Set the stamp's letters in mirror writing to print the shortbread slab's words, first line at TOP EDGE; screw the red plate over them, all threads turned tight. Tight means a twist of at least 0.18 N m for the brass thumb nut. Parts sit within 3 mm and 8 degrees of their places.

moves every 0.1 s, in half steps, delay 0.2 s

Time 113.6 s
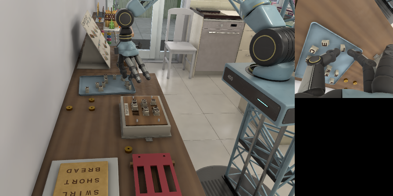C529 R483625523509599491566488426021t500476676i530623659m500521678r470625657e567484545

hold
R499510498498502501500
R498520497
R499526498
R500524500
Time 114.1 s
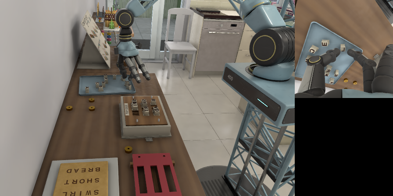C529 R483625523508599491566488426021t500476676i530623659m500521678r470625657e566485546

R500520500
R498514501
hold
hold
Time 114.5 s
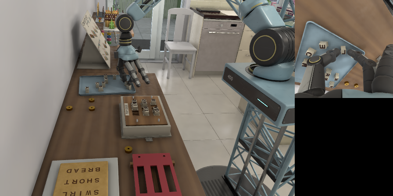C529 R483630523508599491566488426021t500476676i530623659m500521678r470625657e564488547

hold
Rt500504500i500502498m500498501
Rt500505500m500496501
Rt500501500m500499500
Rt500505499i500500499m500494498r500495504
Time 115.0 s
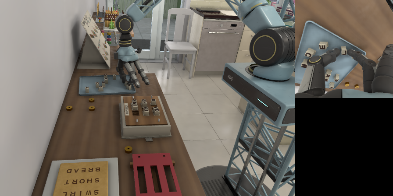C529 R483631523508599491566488426019t500478676i530622659m500520678r470625657e564488547

Rt500501500i500503497m500498500r500499500
Rt500504499i500502498m500494499r500498502
R501494497i500499500m500494498r500494505
R501484497t500504499i500497502m500493498
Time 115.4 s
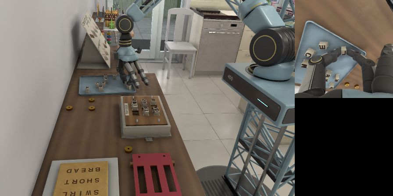C529 R483631523508599491566488426014t500480676i530620661m500517678r470622659e564488547

R501462495501506502500i500497503r500492506
R501434490500514500500i500499500r500492506
R505422474500532500500i500501499m500495498r500492505
R509430457500554500500t500503499m500496498r500493504
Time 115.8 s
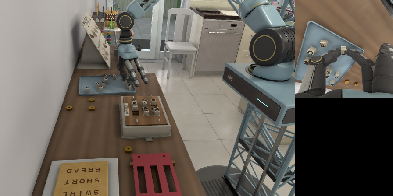C529 R483626522507599491564488424012t500480676i530614666m500516678r470615664e566485546

R513452441500574500500i500497502m500497499r500498501
R514476433498584501500t500502499i500498501m500498499r500503498e507442438
R513494432498586501500t500503499m500496499r500505497e499450436
R513500432498588501500m500495498r500502499e493452427
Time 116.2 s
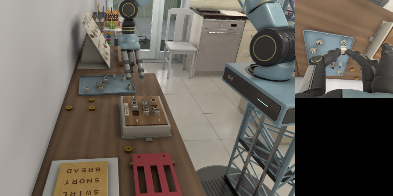C529 R484613513503599489527489404013t500481676i530613666m500516678r470609669e570472535

R513500429500588500500t500504499i500498501m500494498r500499501e492452416
R513498429500586500500i500496502r500496503e491454412
R514498433498584501500i500495503m500494498r500495503e490458410
R513498436498578501500
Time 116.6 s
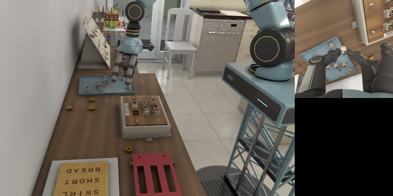C529 R487613498496599490465489407012t500481676i530611667m500516678r470611667e569461520

R512500442500572500500t500503499
R511500444500568500500m500495498r500501500
R510498450498562501500i500502499r500502499
R509498453498558501500t500502499i500503498m500496499r500503498
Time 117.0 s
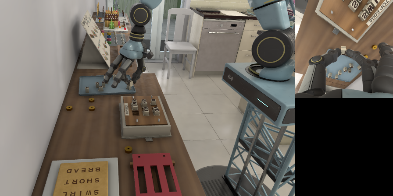C529 R489613486491599494421489440012t500481676i530607670m500516678r470607670e567453501

R510500454500556500500i500504498r500503498
R509500453500556500500t500503499i500502499m500495498
R507498454500556500500r500501500
R508498455499556498500i500499501r500499501
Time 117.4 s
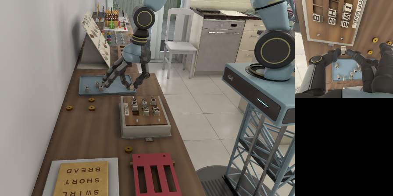C529 R491613476488599498403488478013t500481676i530610668m500517678r470610668e565449486

R507500454500554500500t500504499i500498501m500494498r500498501
R507500454500554500500i500497502r500499500
R508500455500554500500i500497502r500499501
R508500455500554500500i500497502r500497502
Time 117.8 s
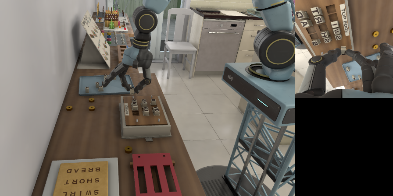C529 R493613466489599503403488523012t500481676i530609669m500516678r470609669e565447468

R507500454500556500500
R508500451500558500500r500499500
R509500453500560500500t500503499r500500499
R510500450500562500500i500501499m500495499r500501499
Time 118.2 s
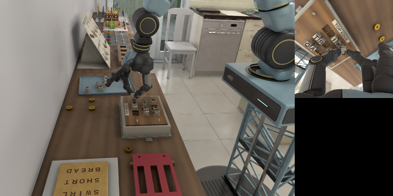C529 R494613458490599507417488555012t500481676i530607670m500516678r470607670e565447459

R509500445500566500500e501506448
R510500443500570500500i500502498r500501499
R507502446500566500500t500502499i500503498m500496498r500502499
R509506453500560500500i500505497r500504498
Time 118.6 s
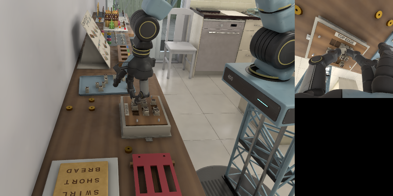C529 R496613447494599510451488586012t500481676i530607670m500516678r470608669e565448447

R505508466500542500500i500506497m500497499r500506497
R502506485500520500500i500506496r500506496
R500504496497506499500t500504499i500502499m500494498r500502499
R500502500i500498501r500499500
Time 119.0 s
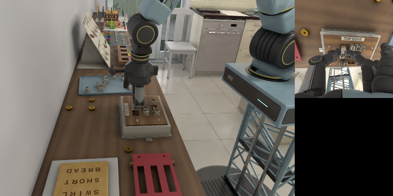C529 R497614438498599512485488598013t500480676i530613666m500516678r470613667e565450437

Ri500496503r500497502
R500500500500500500500
Rt500503499i500496502m500495498r500496502
Ri500499500m500496499r500497502
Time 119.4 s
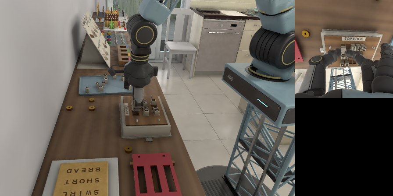C529 R497614438499599511487489598012t500481676i530612667m500516678r470612667e564450437

Rt500502499r500499500
Ri500503498r500502499
Ri500503498m500497499r500504498
Ri500504497r500505497
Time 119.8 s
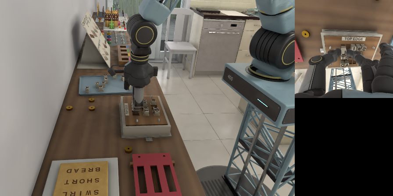C529 R497614438499599511487489598013t500481676i530610668m500516678r470610668e564450437

Ri500504497
Ri500502499m500495498r500502498
Rt500503499r500500499
R501506502i500498502r500498501
R501514502500502500500t500504499i500496503m500494498r500496503
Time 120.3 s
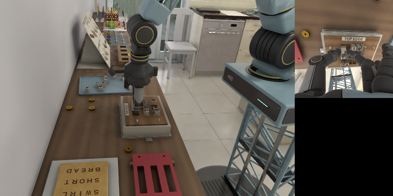C529 R497614438499599511487489598013t500480676i530615665m500516678r470615665e564450437

R500520500i500495503r500495504
R500518500i500496503r500494504
R500514500i500496503
R500510500t500503499i500497502m500495498
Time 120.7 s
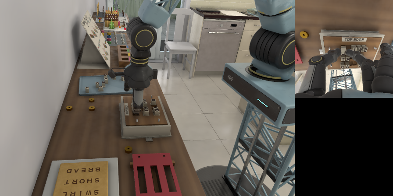C529 R497617438499599511488489599012t500481676i530610668m500516678r470611668e562451436

R500508500i500499500
R503506501i500501499r500502499
R503504501i500503498r500503498
R500504500
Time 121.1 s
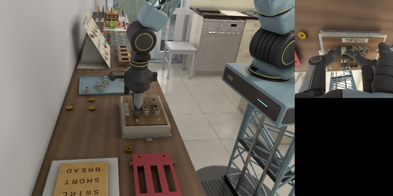C529 R497620438499599511488489599012t500481676i530607670m500516678r470607670e560452436

hold
Ri500499500m500494498r500499500
Rt500504499i500498501r500498501
Ri500497502r500497502
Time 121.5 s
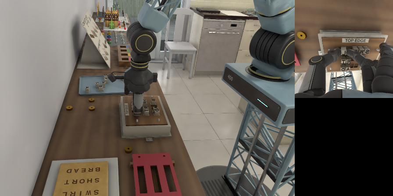C529 R497620438499599511488489599012t500481676i530609669m500516678r470609669e560453435

hold
Rt500503499i500498501
Ri500499500m500495498
Ri500501499r500501499
Rt500502499i500503499m500496499r500502499
R500502500t500501500i500501500m500498500r500501499
R500506500t500499500i500498501m500500501r500499501
Rm500501500
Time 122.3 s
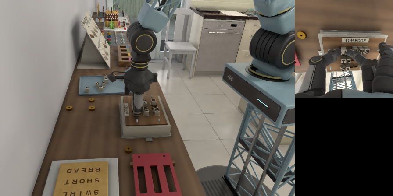C529 R497620438499599511488489599013t500481676i530609669m500516678r470608669e560453435

Rt500499500r500499501
Rt500498500m500501499
R501502497t500497500m500502499
Rt500494500m500504499
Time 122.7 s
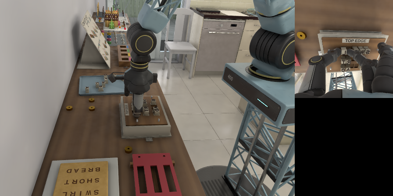C529 R497621438499599511488489599015t500480676i530606671m500518678r470607670e559453435

R502500499t500493501
R501492502t500493501m500502500
R501482502t500494501
R499470505500492500500t500498500i500507496r500506496
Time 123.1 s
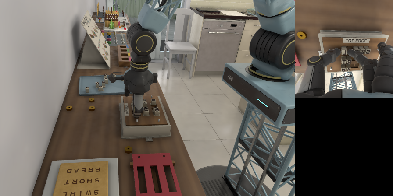C529 R498621438499599511488489599022t500477676i530606671m500521677r470607670e559453435

R497462514500480500500t500501500i500512492r500512492
R494470529500458500500t500503500i500513491r500514490
R494486544501436502500i500512491r500511491
R493498554501426502500i500508493r500507494
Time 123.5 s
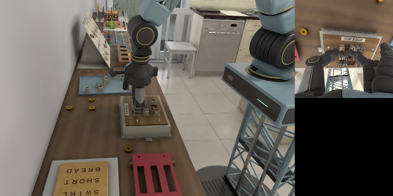C529 R497614440498599511478489597025t500474676i530613666m500522678r470614665e563450438

R492500552500428500500i500505495
R492498549502430499500i500503497r500503497
R493500546502434499500
R494500544500438500500i500501500
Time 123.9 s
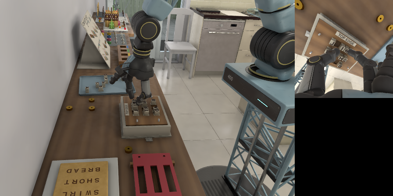C529 R495614450492599508433489574023t500476676i530623658m500522678r470623658e565448448

R495500543500440500500i500501500
R495500543500440500500e501500567
R494500541500442500500e499502568
R493500542500442500500
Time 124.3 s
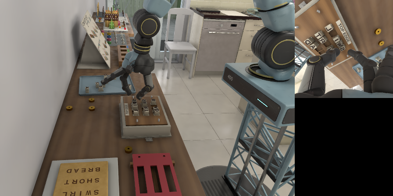C529 R494614459490599505408489536023t500476676i530625656m500522678r470624657e564447460

R493500542500444500500
R496500540500444500500
R494500541500444500500
R494500541500444500500
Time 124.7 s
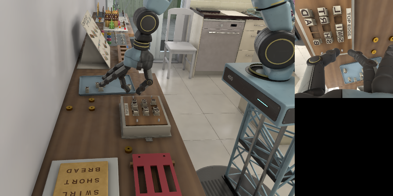C529 R493614467489599500401489496023t500476676i530625657m500522678r470624657e564448473

R493500542500442500500
R493500542499438498500
R492500545499438498500
R493502546500434500500e508524586
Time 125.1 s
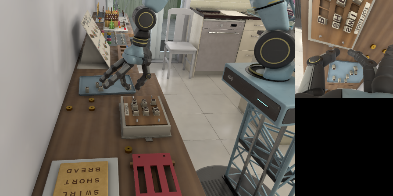C529 R492614475489599495411489456023t500476676i530625657m500522678r470624657e565450487

R492500549500430500500e510528590
R492500552500426500500
R487500557500420500500
R488502558499414498500
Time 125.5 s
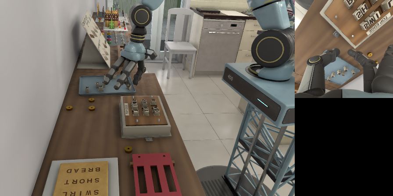C529 R490613486494599490448489415023t500476676i530625657m500522678r470624657e568456508

R489502563499410498500
R489502563500408500500
R488510561500406500500
R489520563500406500500
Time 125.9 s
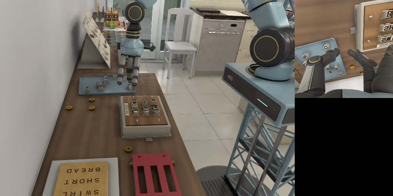C529 R488614497500599488501488401023t500476676i530625657m500522678r470624657e569463523

R488540558502414499500
R489550548502428499500e481568558
R493544530502450499500e483552541
R496528516500474500500e489528521
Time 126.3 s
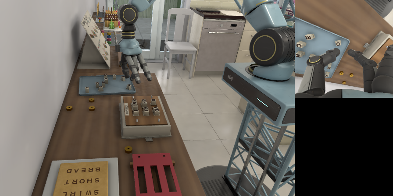C529 R486619510508599490561488422023t500476676i530625657m500522678r470624657e568476538

R501512506501490502500
hold
R500500500
hold
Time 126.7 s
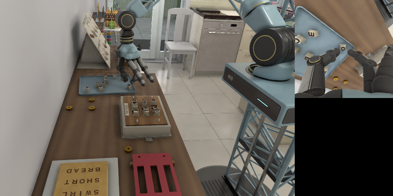C529 R486625513509599492574488434023t500476676i530625657m500522678r470624657e566483544

hold
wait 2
R500510500
R500520500500502500500
R500526500
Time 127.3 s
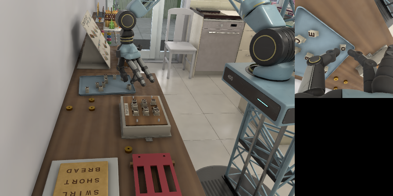C529 R485625513509599492574488434023t500476676i530625657m500522678r470624657e566483544

R500524500
R502520499
R500514500
R500508500
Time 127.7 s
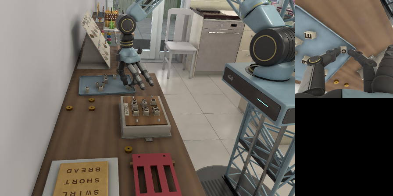C529 R485630513509599492573488433023t500476676i530625657m500522678r470624657e564485545

R500502500
hold
hold
Rt500504500m500498501
Rt500505500m500496501
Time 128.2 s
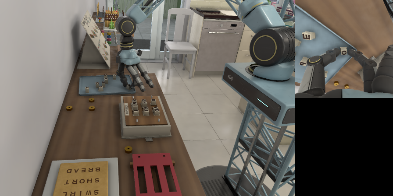C529 R485631513509599492573488433023t500476676i530625657m500522678r470624657e563486545

Rm500496500
Rt500502499i500499500m500497499r500500501
Rt500505498i500496503m500493497r500497503
Ri500494505r500494505
R500494500i500495504m500494498r500493506
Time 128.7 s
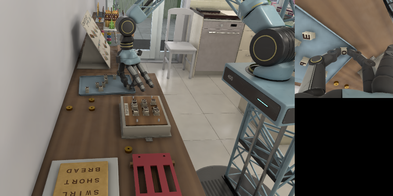C529 R485631513509599492573488433016t500480676i530623658m500519678r470625657e563486545

R500484500i500498502r500492506
R502462496500504500500i500499501r500492506
R504436488500510500500r500492506
R510422470500528500500m500495499r500492505
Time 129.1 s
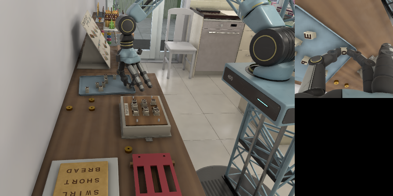C529 R485629513509599492573488433014t500480675i530614666m500518678r470617663e564486544

R517430447500552500500r500493505e531434451
R525452429500572500500e521432438
R529476420499582498500e511436428
R528492415499586498500e501440420
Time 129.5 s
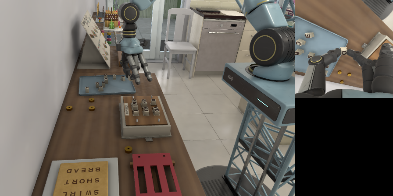C529 R488615506506599490553489416014t500481675i530614666m500518678r470608670e570474537

R528500415499586498500
R530498414500586500500
R529498417498584501500
R529498420498582501500
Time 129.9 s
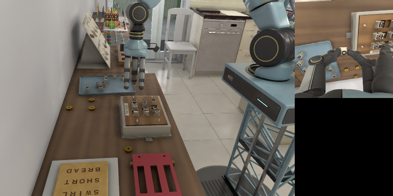C529 R494613488500599489494489401014t500481675i530614666m500518678r470606671e570461521

R527500428498574501500
R522500435500566500500
R519500439499562498500
R519498442497558499500
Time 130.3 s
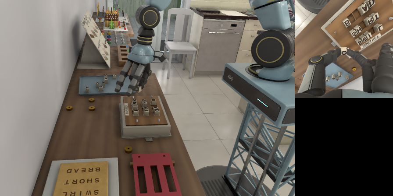C529 R499613472493599490441488420014t500481675i530614666m500518678r470606671e570451500

R520498444498554501500
R519498446500552500500e504486444
R516502446500552500500e500492458
R517504450500552500500e497496464
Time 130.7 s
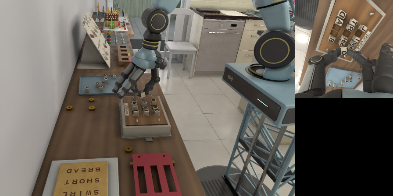C529 R503613459490599494412488455014t500481675i530614666m500518678r470606671e570446481

R516506453498548501500e494496464
R511506468498532501500e494498471
R505506485499514498500e495502480
Re497502490
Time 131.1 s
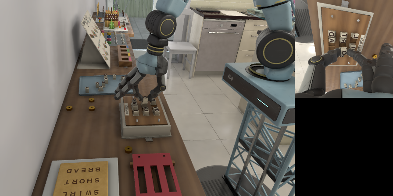C529 R506614450488599497402488483014t500481675i530614666m500518678r470606671e570445475

R500502500
hold
hold
hold
